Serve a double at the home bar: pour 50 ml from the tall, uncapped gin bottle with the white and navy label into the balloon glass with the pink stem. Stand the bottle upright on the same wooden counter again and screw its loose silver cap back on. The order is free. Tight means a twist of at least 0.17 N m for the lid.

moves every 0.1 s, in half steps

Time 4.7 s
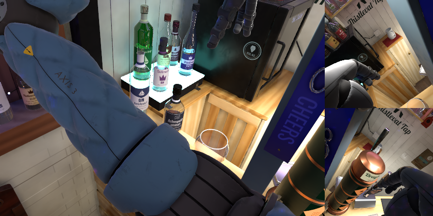C538 R595536296500600500567500574096t517487622i529606624m506607625r482607621e640492228 L535536357500600500433500426096t517513622i529394624m506393625r482393621e454527324

R500498496 L500498496
L496500500501498496500
L487506510503494493500
L477514519504488489500
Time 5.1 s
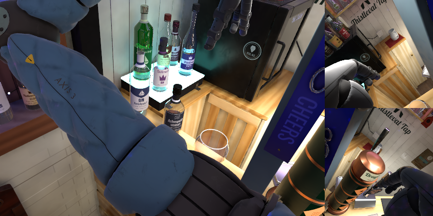C538 R595536296500600500567500574096t517487622i529606624m506607625r482607621e640492228 L534537360504600501436504423096t517513622i529394624m506393625r482393621e453531326

L470518527504484484500
L470520531505484483500
Re500500500 L471522534507484481500e560644571
L469524535508482480500e557628547
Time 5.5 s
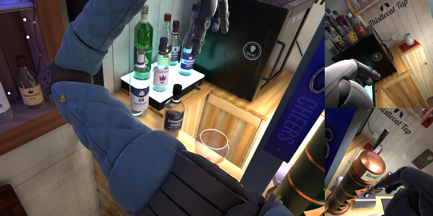C538 R595536296500600500567500574096t517487622i529606624m506607625r482607621e640492228 L527542368519598507447517417096t517513622i529394623m506393625r482393621e460559339

L462530536506478479500e539610516
L456530540507476477500e529600499
L452532543508476475500e516592483
L452534545508474475500e499584465
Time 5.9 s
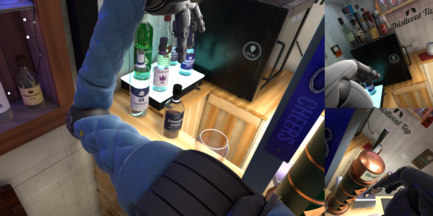C538 R595536296500600500567500574096t517487622i529606624m506607625r482607621e640492227 L519550379536592517468529410096t517513622i529394623m506393625r482393621e467582340

L451534547510474476500e496576457
L454534546510474474500e500572457
L456534545509474473500e511570461
L456532545509476473500
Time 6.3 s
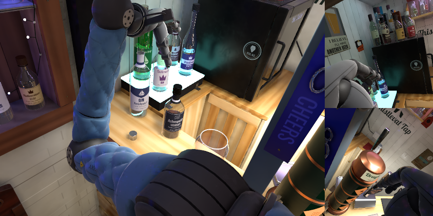C538 R595536296500600500567500574096t517487622i529606624m506607625r482607621e640492228 L509557390550581531493539408096t517513622i529394623m506393625r482393621e468599331

L456534545510476476500
L456536545510474476500
L456536545509474473500
L459536544509476473500
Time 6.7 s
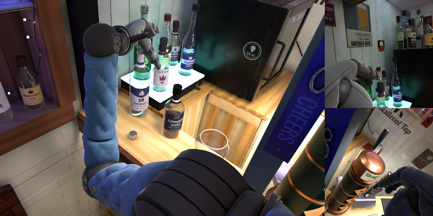C538 R595536296500600500567500574096t517487622i529606624m506607625r482607621e640492228 L499566402558568546519544412096t517513622i529394623m506393625r482393621e476612324

L464538542509476473500
L467544540509474473500
L470548537509474473500
L475552535509476473500
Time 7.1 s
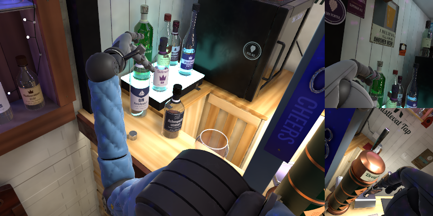C538 R595536296500600500567500574096t517487622i529606624m506607625r482607621e640491228 L492576412560552561544542421096t517513622i529394623m506393625r482393621e487622319

L478558532510476474500
L481562531510474474500
L484566528509474473500
L488570525509476473500
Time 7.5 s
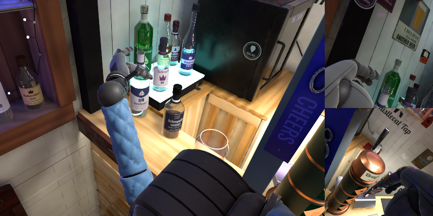C538 R595536296500600500567500574096t517487622i529606624m506607625r482607621e640491228 L488590420556535575566536434096t517513622i529394623m506393625r482393621e503629313

L492574525509476473500
L495578524509474473500
L495580524509474473500
L497578525509476473500
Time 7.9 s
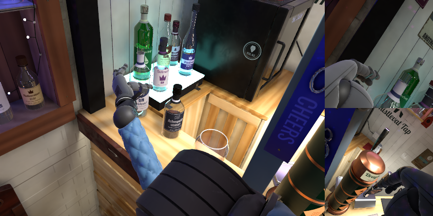C538 R595536296500600500567500574096t517487622i529606624m506607625r482607621e640491228 L486608427546519587583524450096t517513622i529394623m506393625r482393621e518631310

L495578524509476473500
L496578522509474473500
L497572523509476473500
L498566521508478475500
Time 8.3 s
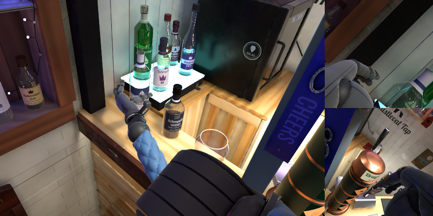C538 R595536296500600500567500574096t517487622i529606624m506607625r482607621e640491228 L485625433532504595594508467096t517513622i529394623m506393625r482393621e524630310

L496552516506482481500
L496536509503488486500
L499518504501492492500
hold
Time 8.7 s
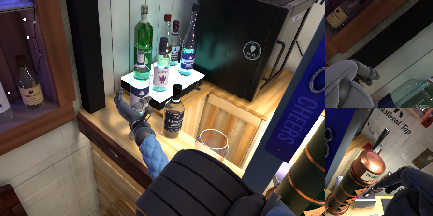C538 R595536296500600500567500574096t517487622i529606624m506607625r482607621e640491228 L484633436524500597597500476096t517513622i529394623m506393625r482393621e524629312

hold
hold
hold
L499498497
L500498500
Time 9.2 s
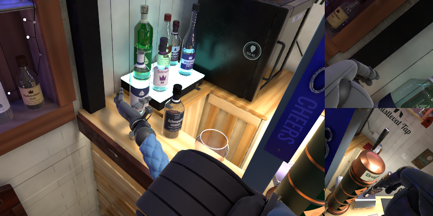C538 R595536296500600500567500574096t517487622i529606624m506607625r482607621e640491228 L484633436524500597597500476096t517513622i529394623m506393625r482393621e524629313

L504498517
L508498533
L509498547
L513500555
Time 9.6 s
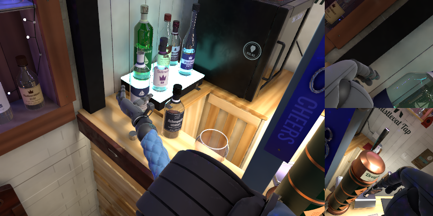C538 R595536296500600500567500574096t517487622i529606624m506607625r482607621e640491228 L486633443524500597597500476096t517513622i529394623m506393625r482393621e520626319

L514498557
L513496555
L511496543
L508496529
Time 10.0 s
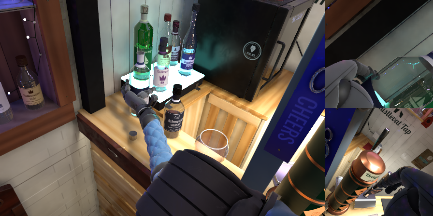C538 R595536296500600500567500574096t517487622i529606624m506607625r482607621e640491228 L488634456524500597597500476096t517513622i529394623m506393625r482393621e514618331

L506494513
L504494501
hold
hold
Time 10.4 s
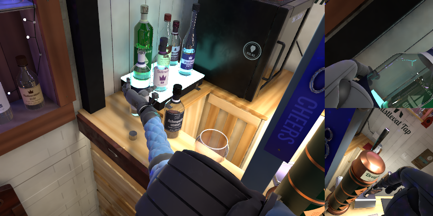C538 R595536296500600500567500574096t517487622i529606624m506607625r482607621e640491227 L489634458524500597597500476096t517513622i529393623m506393625r482393621e512616333

Lt500497501m500503500r500503500
Lt500496501m500505500r500505500
Lt500496501m500505500r500505500
Lt500501500m500505500r500505500
